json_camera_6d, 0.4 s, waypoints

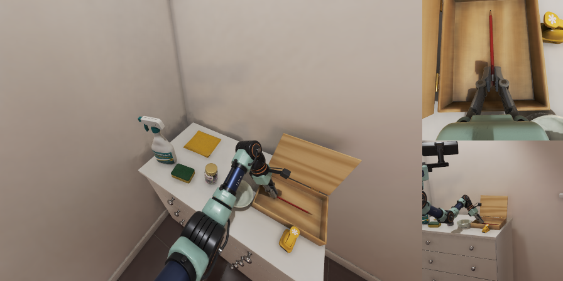R 259 218 588, 53 78 32, -53 60 -59, 7. Base. Camera 598, 0 -70 -71
{"arm": {"position": [0.259, 0.218, 0.588], "rotation": [0.661, -0.144, -0.737, -0.532, 0.602, -0.595], "gripper": 0.007}, "base": [0.000, 0.000, 0.000]}

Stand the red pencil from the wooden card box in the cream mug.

{"arm": {"position": [0.238, 0.130, 0.533], "rotation": [0.388, 0.107, -0.915, -0.671, 0.713, -0.202], "gripper": 0.000}, "base": [0.000, 0.000, 0.000]}
